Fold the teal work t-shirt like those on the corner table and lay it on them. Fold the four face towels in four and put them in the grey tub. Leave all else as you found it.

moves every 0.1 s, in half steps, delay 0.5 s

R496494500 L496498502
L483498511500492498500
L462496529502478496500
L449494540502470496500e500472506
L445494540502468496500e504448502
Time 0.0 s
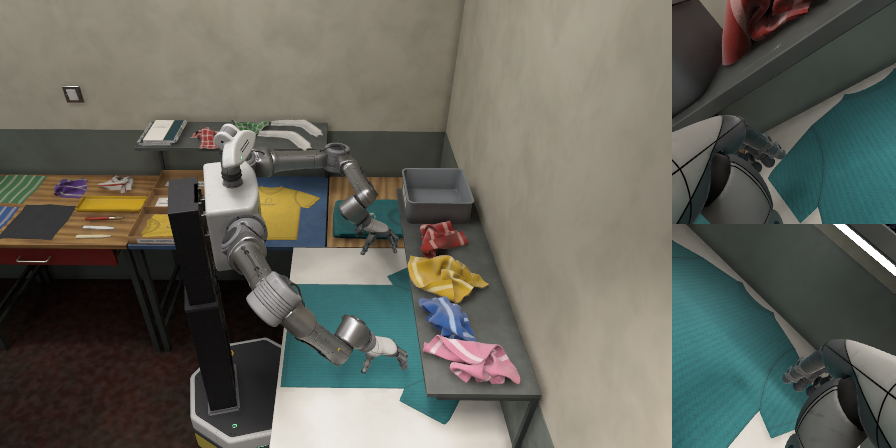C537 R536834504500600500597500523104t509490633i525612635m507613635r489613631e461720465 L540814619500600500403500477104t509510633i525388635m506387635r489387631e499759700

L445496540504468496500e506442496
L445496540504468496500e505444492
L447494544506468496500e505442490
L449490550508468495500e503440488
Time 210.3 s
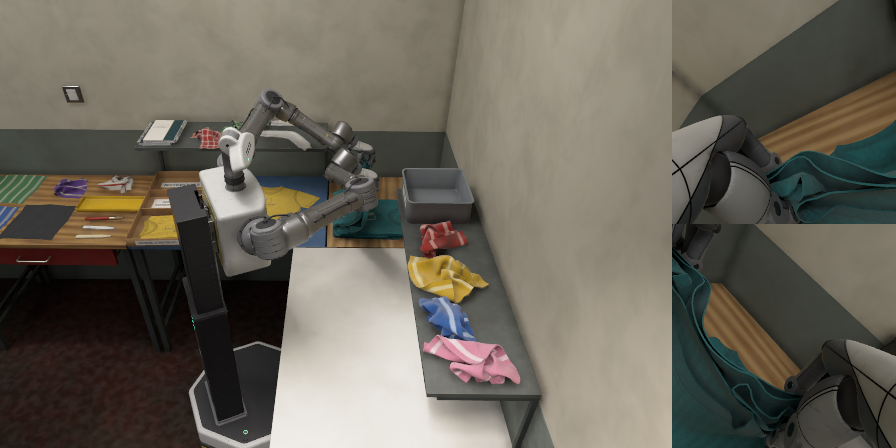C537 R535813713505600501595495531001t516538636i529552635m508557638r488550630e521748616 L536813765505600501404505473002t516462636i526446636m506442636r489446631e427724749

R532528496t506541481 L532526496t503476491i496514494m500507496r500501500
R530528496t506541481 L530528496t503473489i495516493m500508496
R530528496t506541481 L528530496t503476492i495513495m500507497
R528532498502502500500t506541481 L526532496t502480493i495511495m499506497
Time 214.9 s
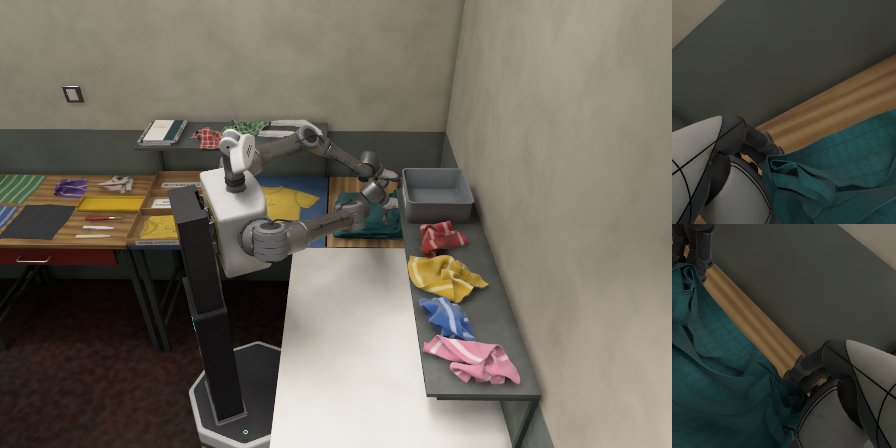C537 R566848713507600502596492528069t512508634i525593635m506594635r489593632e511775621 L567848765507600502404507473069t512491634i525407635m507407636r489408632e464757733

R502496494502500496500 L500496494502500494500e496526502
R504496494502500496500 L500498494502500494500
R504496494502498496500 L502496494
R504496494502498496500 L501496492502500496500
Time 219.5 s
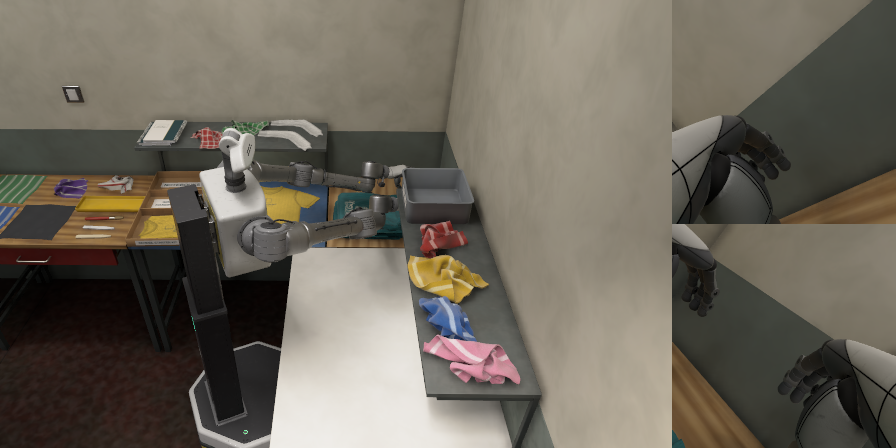C537 R588835712551583524575444536070t512508633i525594635m506594635r488594631e521776610 L589834765554583515420556478069t512492634i525407636m507406636r489406632e459794724

hold
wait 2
B497500500
B487500500
B473500500
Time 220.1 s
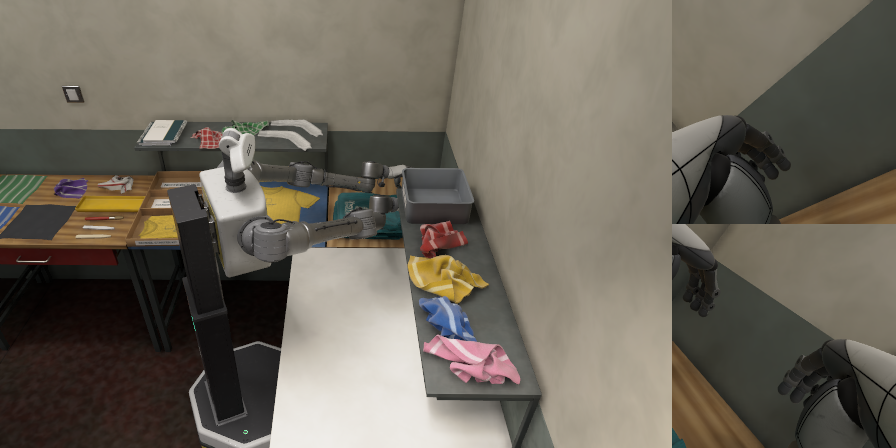C537 R588835713551583524574444536070t512508633i525594635m506594635r488594631e520776610 L589834765554583515420556478069t512492634i525407636m507406636r489406632e459794724

B459500500
B449500499
B442500499
B440500500
R502502496 B442500500
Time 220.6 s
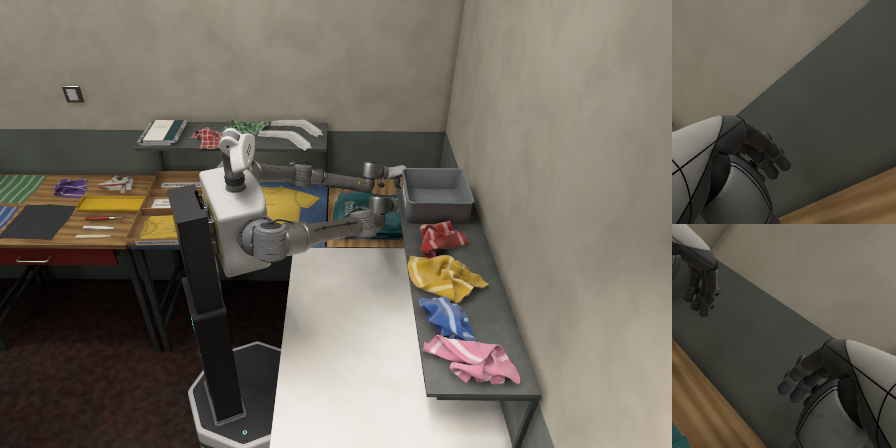C537 R587836712550583524575444536070t512508633i525594635m506594635r488594631e518776609 L588835764553583515420555477069t512492634i525407636m507406636r489406632e457794723

B448500499
B457500499
B468500500
B482500500
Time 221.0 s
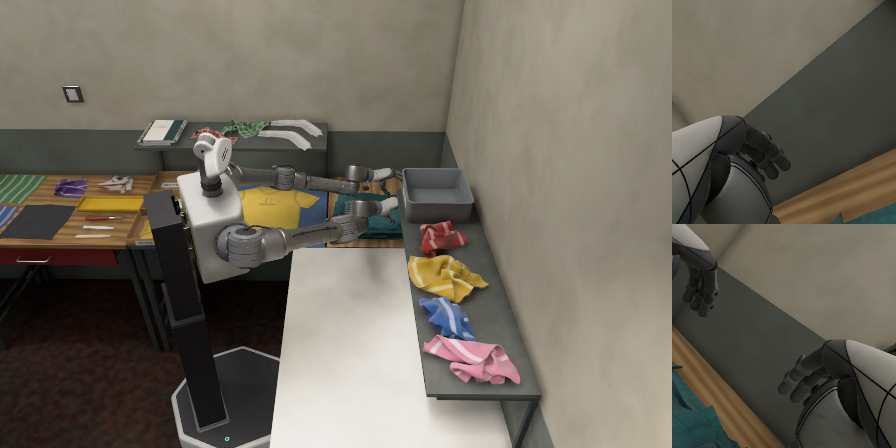C537 R567834703551583524574444536070t512508633i525594635m506594635r488594631e500775601 L567834755554583515420556478069t512492634i525407636m507406636r489406632e437795715

hold
hold
hold
hold
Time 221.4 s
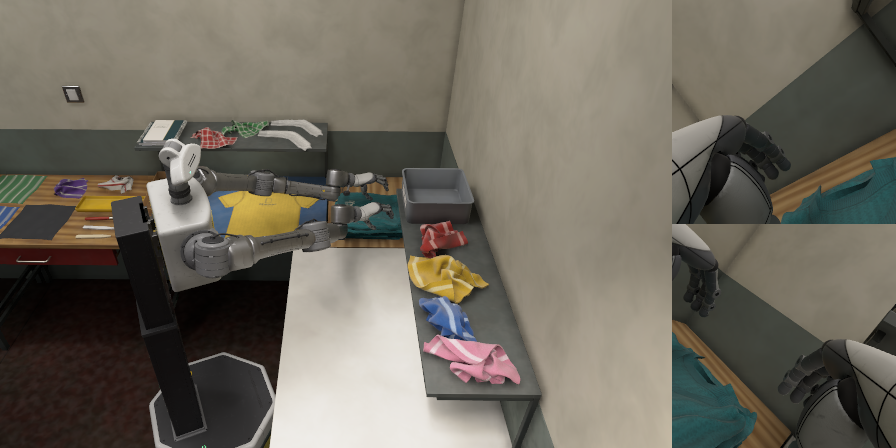C537 R546834694551583524574444536070t512508633i525594635m506594635r488594631e478776592 L547834746554583515420556478069t512492634i525407636m507406636r489406632e418794705

hold
hold
hold
hold
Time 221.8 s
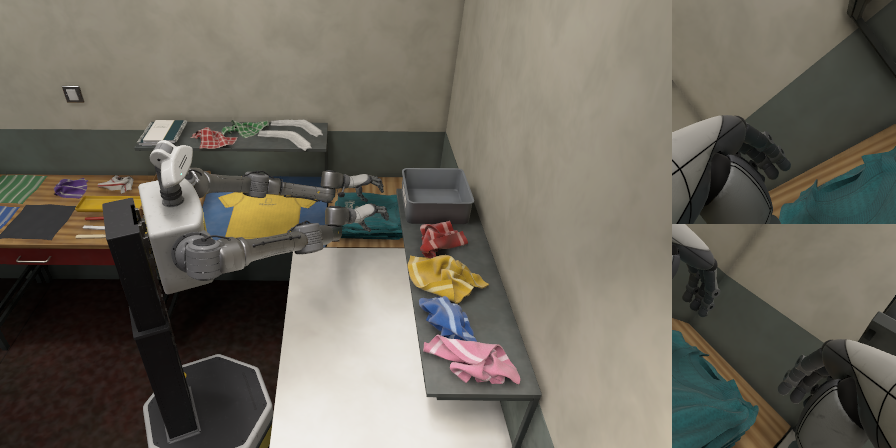C537 R543835692551583524575444536070t512508633i525594635m506594635r488594631e474776590 L544835744554583515420556478069t512492634i525407636m507406636r489406632e414794703

hold
hold
R478484474496494506500 L476472480497494508500
R459472453493490513500 L457452463493488515500
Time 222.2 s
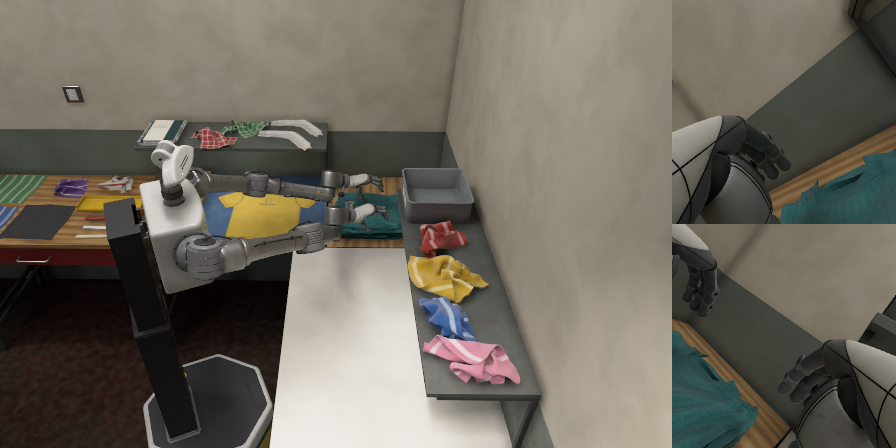C537 R542834692551583524574444536070t512508633i525594635m506594635r488594631e475776590 L543834744554583515420556478069t512492634i525407636m507406636r489406632e413794704

R452464441493488515500e559438434 L449444454493484519500
R452466443493488515500e546440441 L450446451491484521500
R454470443491488517500e538444441 L451448453491486521500
R454470445489486517500e532446444 L451448455491486521500
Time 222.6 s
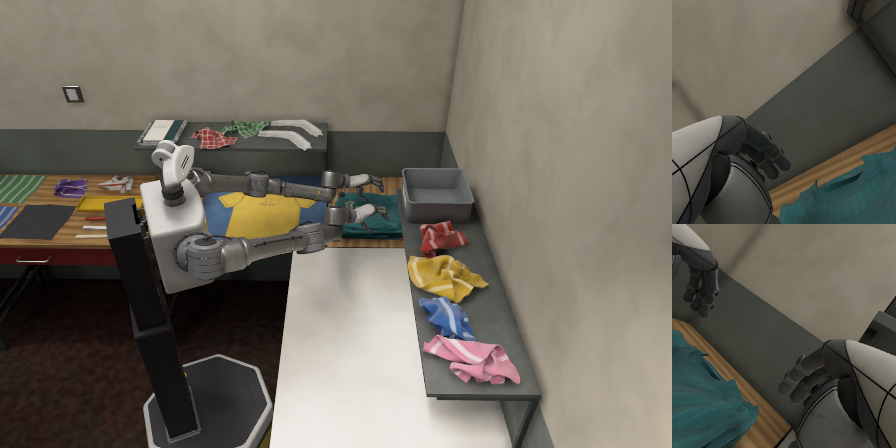C537 R543835692551583524575444536070t512508633i525594635m506594635r488594631e474776590 L543835744554583515420556478069t512492634i525407636m507406636r489406632e413794704

R456466445489484515500e528446446 L451448455490486523500
R460462445491484513500e524444446 L451446455490486523500
R464460442493482511500e520442442 L449450456491486521500e505472508
R466458440493480509500 L449448456491488519500e503460510
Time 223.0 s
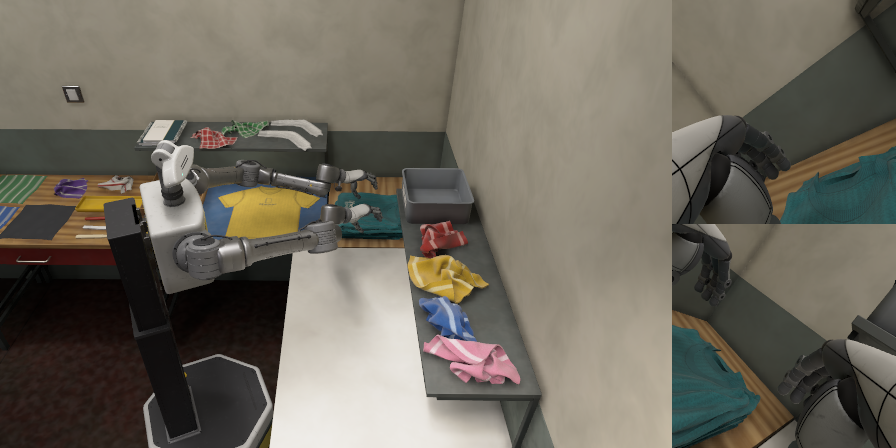C537 R533829682541588524576452544070t512508633i525594635m506594635r488594631e487763576 L533824736542589516417545466069t512492634i525407636m507406636r489406632e402787717

R466458440491480509500 L449454454489488519500e501450512
R466458442491480509500 L449452456489488517500
R466458442491480509500 L447454456489488517500
R466458442493480509500 L447452456489488519500
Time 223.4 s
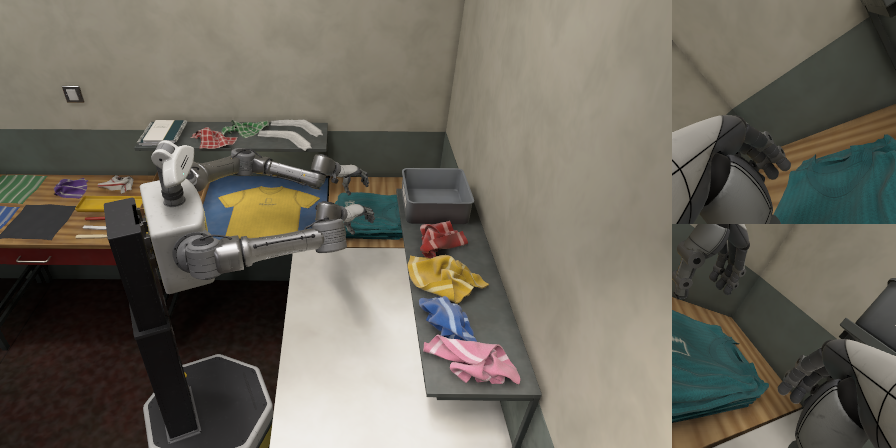C537 R523822671530593522575463555070t512508633i525594635m506594635r488594631e493751562 L522814728527595513416530454069t512492634i525407636m507406636r489406632e398777723

R466458442493480509500 L449452456489488519500
R470462444493480509500e492444448 L453454457489490517500
R481474465494488506500 L470472472493494511500
R491490487 L489488489
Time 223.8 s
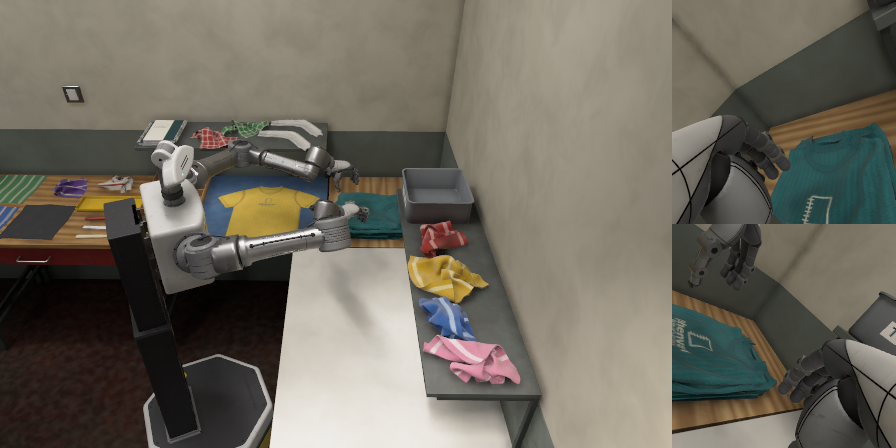C537 R515814659522595520567470568070t512508633i525594635m506594635r488594631e496738549 L510805719514599509418517445069t512492634i525407636m507406636r489406632e396769726

L498498498
hold
hold
hold
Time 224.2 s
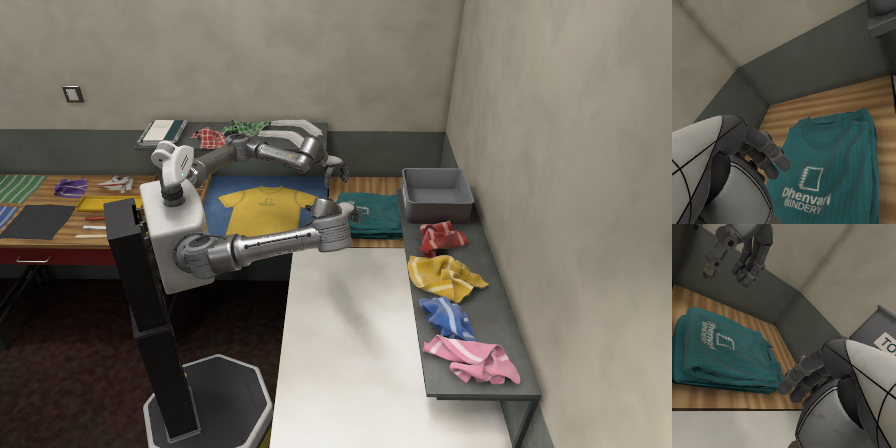C537 R508805647514597518558477578070t512508633i525594635m506594635r488594631e495727536 L499795710502600502422503437069t512492634i525407636m507406636r489406632e396762727

R503478456498502502500t501505500i500497500m500497500r500497500 L489486463500508500500t501497500i500502500m500504500r500503500
R510462417494504504500t501507500i500493500m500493500r500495500 L481476431500516500500t501493500i500505500m500505500r500507500
R513456397492504507500i500495500m500495500r500495500e476440423 L476468418500520500500t501495500i500509500m500505500r500505500
R513456397492504507500t501505501i500495500m500495500r500495500e469436426 L476470418500522502500t501496500i500504500m500505500r500505500
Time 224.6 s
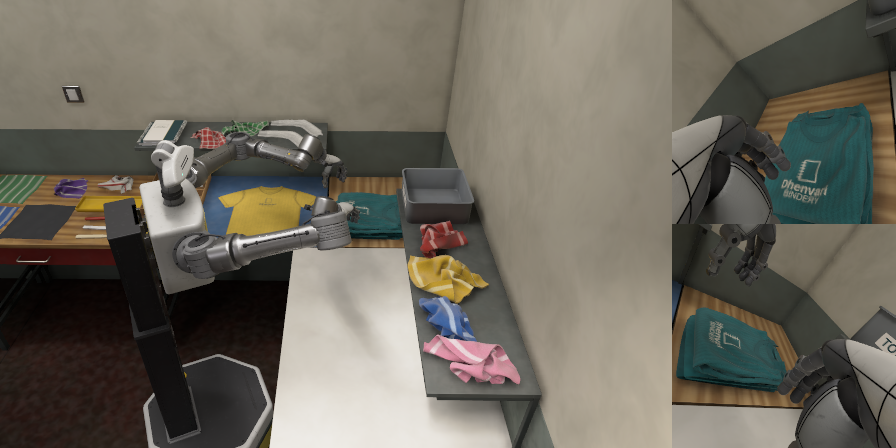C537 R507804646512598517557479579070t512508633i525594635m506594635r488594631e494725535 L498794709500600500423500436069t512492634i525407636m507406636r489406632e396761727

R513456401492506507500t500500501i500499500m500499500r500495500 L476472419500522502500t501496500i500504500m500505500r500504500
R513458403490506507500t500508500i500495500m500498500 L476474421498520500500e518486493
R513458403490504507500t500501500i500499500r500499500 L478474423498520500500i499503500
R513456401490506507500t500501500i500499500r500499500 L476472421498520502500t500492499i499506499m500503499
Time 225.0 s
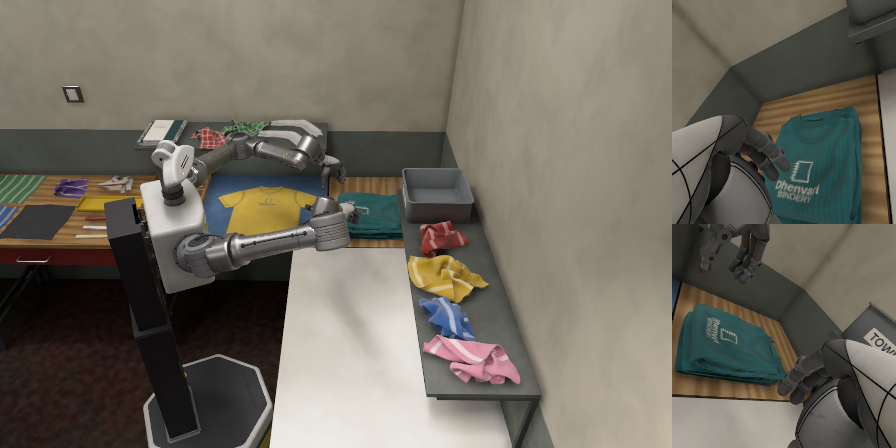C537 R508801638511598515558482579062t512512633i525590635m506591635r488591631e493720527 L496792702500600500419500441064t512489634i525409636m507410636r489409632e396761727

R513456399490506507500t500499500i500499500m500498500e451462429 L476470419498522502500t500501500i500501500m500501500
R513456401490506507500i500499500e455480425 L476472421500522500500t500501500
R511458403490506507500e455490427 L476472421500520500500m500499500
R510460409490504507500e457496435 L479476427498518502500i500499500
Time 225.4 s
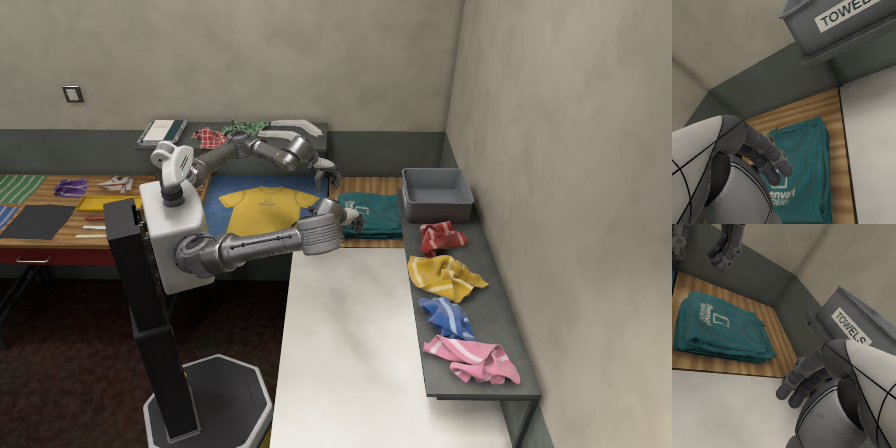C537 R511792616507599510562488578054t513516634i525586635m506587635r488585631e485708510 L490786685500600500411501454052t513483634i525415636m507415636r489415632e398758726

R504474444 L485484455498512502500
R501490480
hold
hold
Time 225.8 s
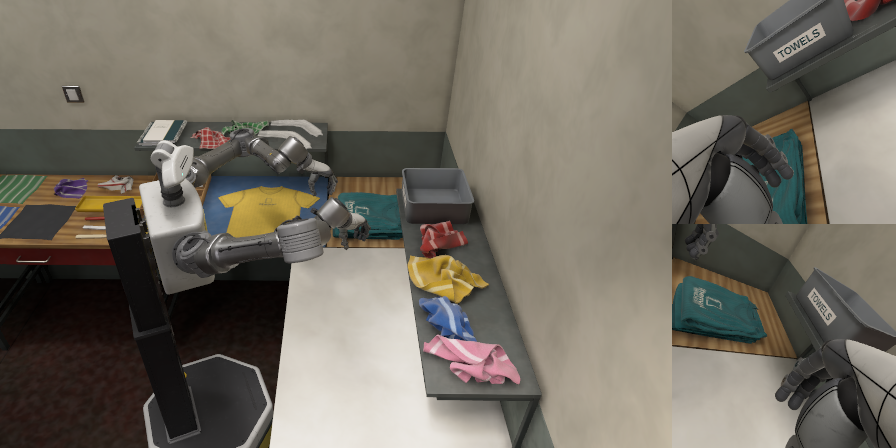C537 R513783595502600504565495576050t513518634i525584636m506585635r488584631e474701493 L485781668500600500405500469048t513482634i525418636m507417636r489415632e403755724

hold
hold
hold
L498498502
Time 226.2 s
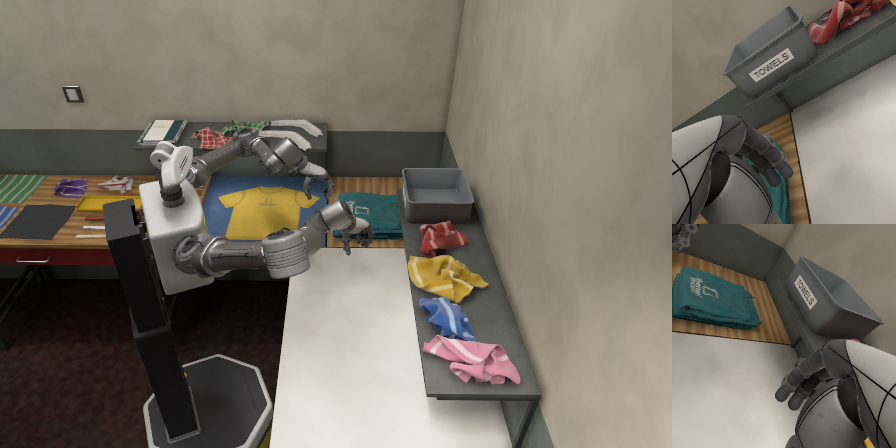C537 R515777582499600501567500575050t513518634i525584636m506584635r488584631e468701483 L482777657500600500403500478049t513482634i525417636m507417635r489415632e407754722

hold
hold
hold
hold
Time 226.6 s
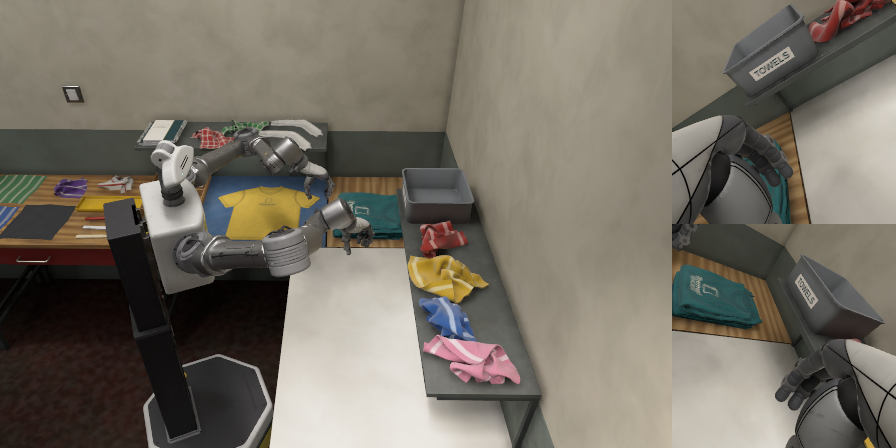C537 R515778582499600500567500575050t513518634i525584636m506584635r488584631e468700483 L482778658499600500403499478049t513482634i525417636m507416635r489415632e407754722

R496494498 L496494500
R496486500e504488506 L496486500e500488500
R498474500e504474506 L498474500e500476500
R498460500e504462506 L498462500e502464500
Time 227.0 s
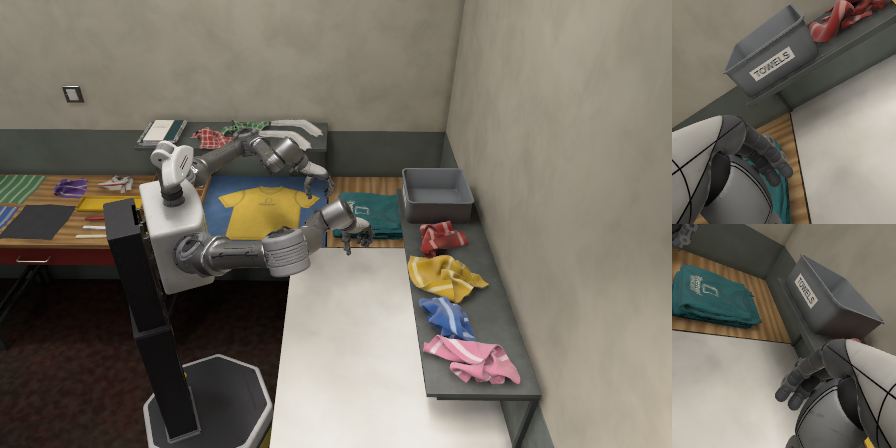C537 R515778582499600500567500575050t513518634i525584636m506584635r488584631e468700483 L483778658499600500403499477049t513482634i525417636m507416635r489415632e407754722

R496450500e502456506 L496452500e502458500
R496444500e500452506 L496444500e502452498
R498450500e502456506 L496450500e502456498
R498456500e504458506 L498456500e502460498
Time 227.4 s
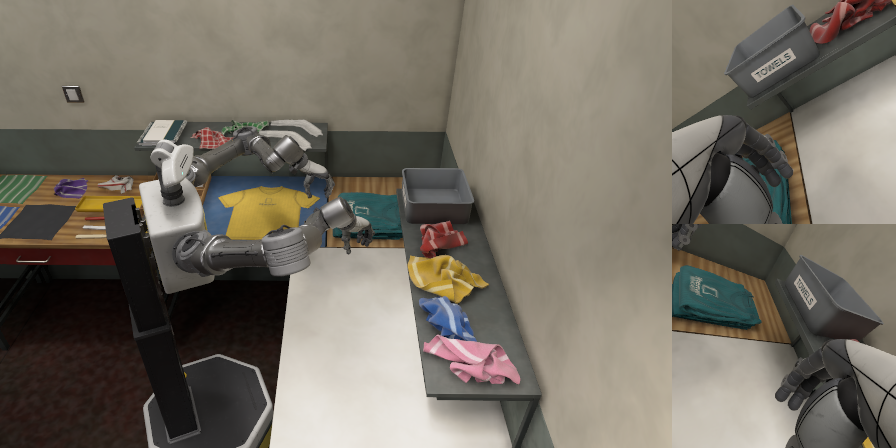C537 R515776582499600500567500575050t513518634i525584636m506584635r488584631e468699483 L483775658499600500403499477049t513482634i525417636m507416635r489415632e407752722

R498456500e504458506 L498456500e502460498
R498456500e504458506 L498456498e502460500
R496456500e504458506 L496456498e502460500
R496458500e504458506 L496458500e500460500
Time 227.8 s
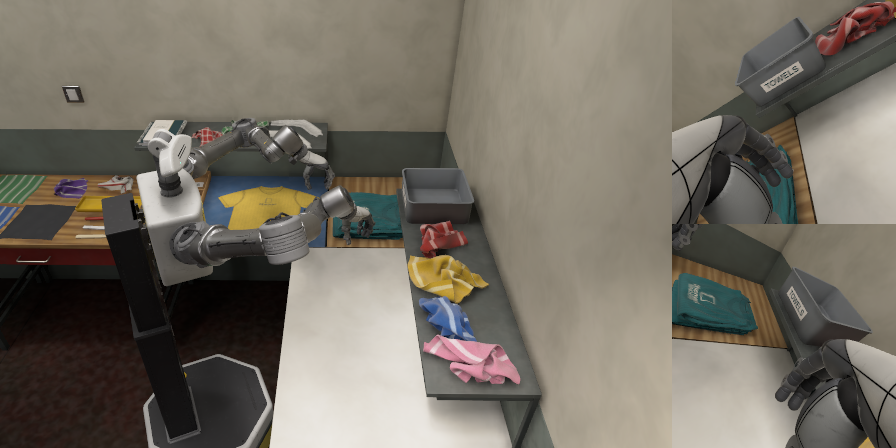C537 R515765582499600500567500575050t513518634i525584636m506584635r488584631e467690483 L482765659500600500403499477049t513482634i525417636m507416635r489415632e407743722

R496456500e504458506 L496458500e500460500
R496456500e504458506 L498458500e502462500
R498458500e504458506 L498458500e502462498
R498458500e504458506 L498458500e502462500
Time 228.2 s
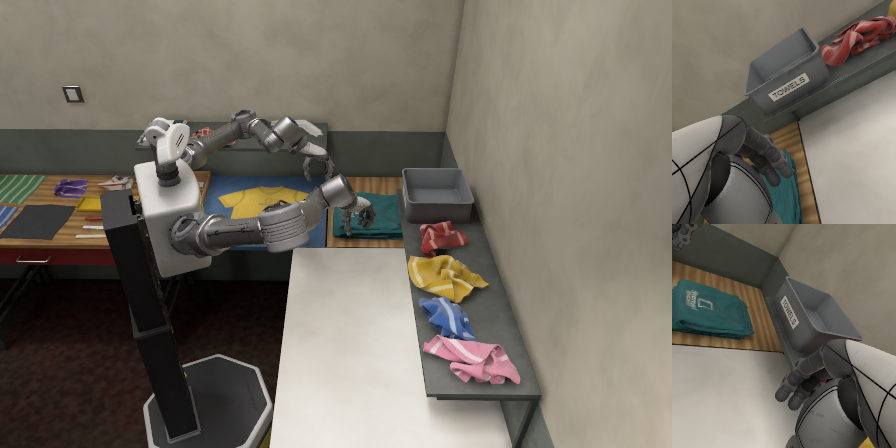C537 R515756582499600500567500575050t513518634i525584636m506584635r488584631e467681483 L483756658499600500403499477049t513482634i525417636m507416635r489415632e407734722

R496462500e504460506 L496462500e500464500
R496472498e509466507 L496472500e500472500
R496486498 L496486500e500486500
hold
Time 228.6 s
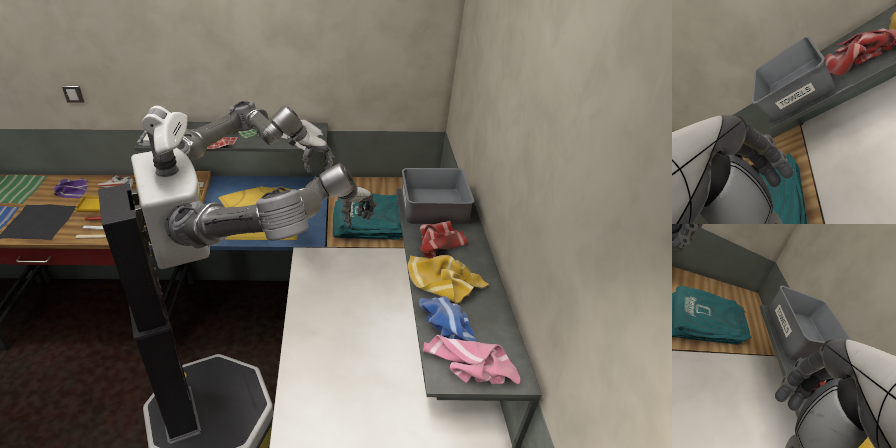C537 R515747582499600500567500575050t513518634i525584636m506584635r488584631e467672483 L483747658499600500403499477049t513482634i525417636m507416635r489415632e407724722

R498500500
hold
hold
hold
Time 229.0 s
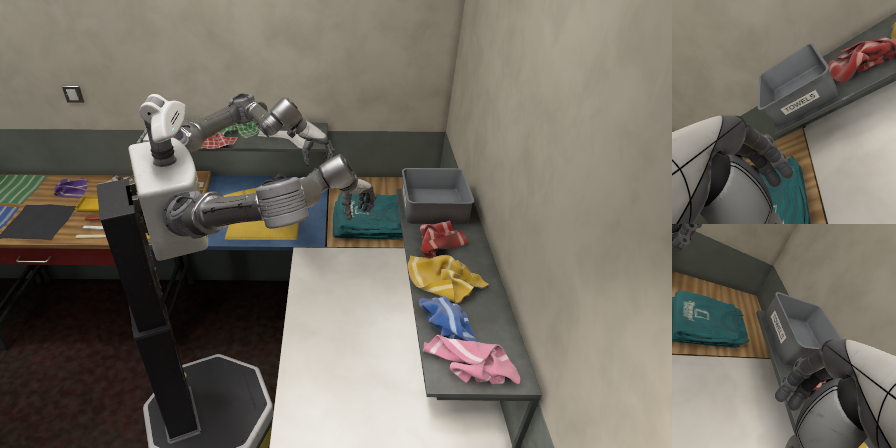C537 R515740582499600500567500575050t513518634i525584636m506584635r488584631e468663483 L482740658499600500403499477049t513482634i525417636m507416635r489415632e407716722

B503499494
B511498480
B519497464
B527496450
B532494440
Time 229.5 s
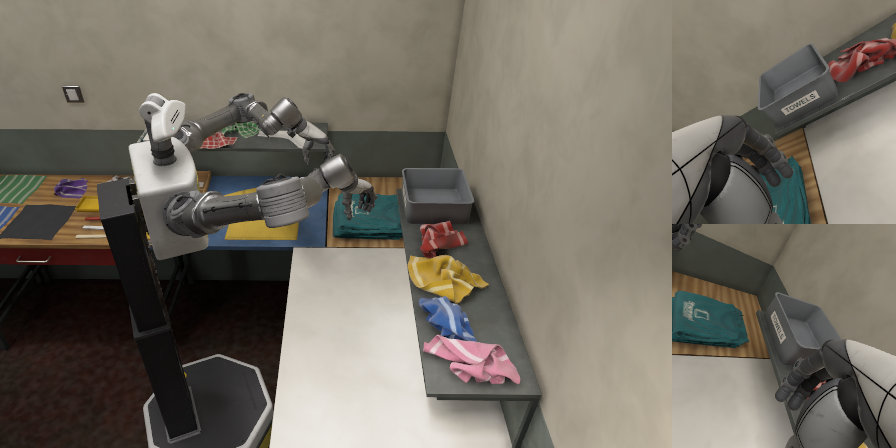C537 R515740582499600500567500575050t513518634i525584636m506584635r488584631e468663483 L483740659499600500403499477049t513482634i525417636m507416635r489415632e407716722

B536493434
B537492431
B536493433
B532494440
